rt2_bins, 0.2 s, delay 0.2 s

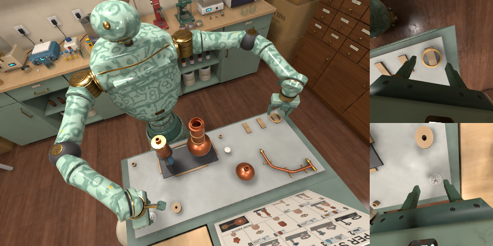R 607 -237 91, 0 -1 -100, 98 -21 1, 60. L 506 522 65, 1 0 -100, 66 76 1, 73. Base. Camera 779 -60 804, -54 16 -83, 47 88 -13

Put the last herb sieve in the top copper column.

0 128 127 127 128 128 128 116 128 128 128 128 128 128 85 128 128 128
